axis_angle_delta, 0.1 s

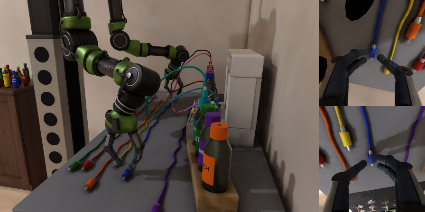R 309 -463 45, 10 -11 -99, 99 -8 11, 22, tips 0 -20 146, 12 19 147, -12 19 147. L 387 366 47, 16 9 -98, -98 10 -15, 23, tips 0 21 146, 12 -19 147, -12 -19 146. Base. Camera 483 -1061 396, -13 95 -29, 99 13 0

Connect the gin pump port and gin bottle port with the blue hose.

right position: 0.1 0.4 -2.1; rotation: 0.10 0.90 0.43 2.3; thumb: 0.0 -0.1 0.0; index: 0.0 0.0 0.0; middle: 0.0 0.0 0.0
left position: 0.1 -0.3 -2.2; rotation: 0.11 0.94 -0.34 4.4; gripper: 2.3; thumb: 0.0 0.0 0.0; index: 0.0 -0.1 0.0; middle: 0.0 -0.1 0.0
base: 0.0 0.0 0.0
